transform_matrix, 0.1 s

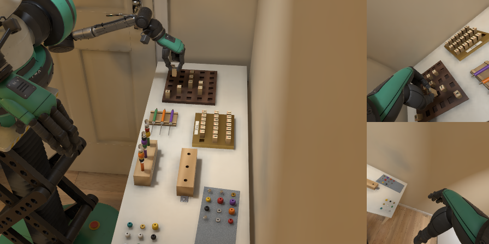R 367 -307 479, -1 0 -100, 100 0 -1, 96, tips 15 -12 123, 21 106 124, 4 106 125, -13 107 122, -28 104 102. L 338 479 111, 0 1 -100, -97 -22 0, 3, tips 15 -34 124, 16 -60 125, 6 -44 65, -10 -41 57, -21 -41 52. Base. Camera 795 -789 1036, -24 71 -66, 95 31 0
right matrix: -0.001 1.000 -0.008 0.367 1.000 0.001 0.001 -0.307 0.001 -0.008 -1.000 0.479; gripper: 0.096; thumb: 0.015 -0.012 0.123; index: 0.021 0.106 0.124; middle: 0.004 0.106 0.125; ring: -0.013 0.107 0.122; little: -0.028 0.104 0.102
left matrix: 0.223 -0.975 0.000 0.338 -0.975 -0.223 0.008 0.479 -0.008 -0.002 -1.000 0.111; gripper: 0.003; thumb: 0.015 -0.034 0.124; index: 0.016 -0.060 0.125; middle: 0.006 -0.044 0.065; ring: -0.010 -0.041 0.057; little: -0.021 -0.041 0.052
base: 0.000 0.000 0.000

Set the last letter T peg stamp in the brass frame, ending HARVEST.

right matrix: -0.001 1.000 -0.009 0.368 1.000 0.001 0.001 -0.307 0.001 -0.009 -1.000 0.479
left matrix: 0.222 -0.975 -0.001 0.380 -0.975 -0.222 0.006 0.423 -0.006 -0.001 -1.000 0.115; gripper: 0.000; thumb: 0.017 -0.048 0.119; index: 0.018 -0.048 0.121; middle: 0.006 -0.044 0.063; ring: -0.010 -0.042 0.056
